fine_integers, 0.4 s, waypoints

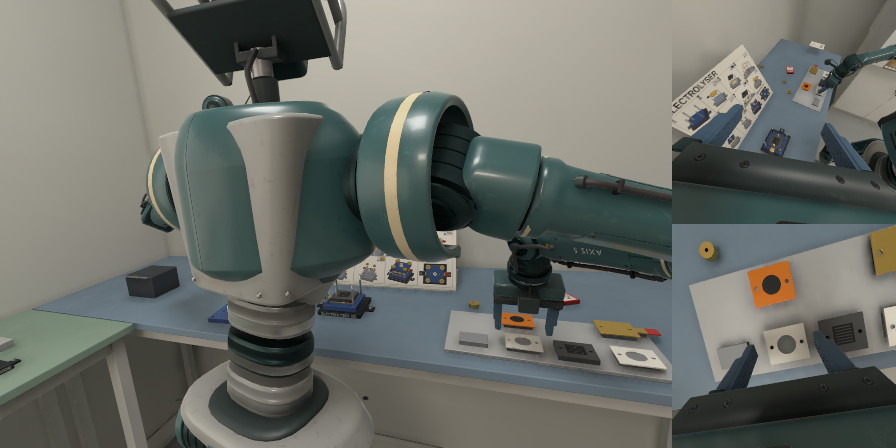R 392 -269 56, 33 9 -94, 23 -97 -1, 78. L 330 231 428, 48 -67 -56, -85 -51 -12, 110. Base. Camera -317 -357 419, 79 58 -20, 58 -81 -8
39202,-26893,5601,-30246,-3426,-5345,7827,33028,23058,42815,21264,-13009,12179,11000,0,0,0

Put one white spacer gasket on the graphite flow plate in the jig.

39364,-26974,3161,-30245,-3453,-5346,7403,33040,23047,42813,21264,-13008,12176,11000,-12,4,0
